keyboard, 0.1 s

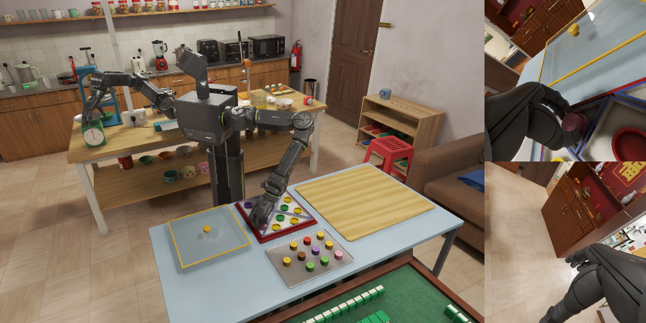R -746 534 1374, 0 100 0, -44 0 -90, 81, tips 13 -10 103, 18 89 104, 3 90 105, -11 90 102, -24 88 86. L 44 894 986, 0 100 0, 70 0 71, 24, tips 13 -20 105, 20 -57 105, 6 -56 105, -8 -35 50, -18 -34 45. Base. Camera 934, -2 50 86, 100 4 0

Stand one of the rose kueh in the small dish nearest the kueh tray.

L> a1 r1 s1 thumb 0 7 2 index 0 -3 1 middle 0 -5 2
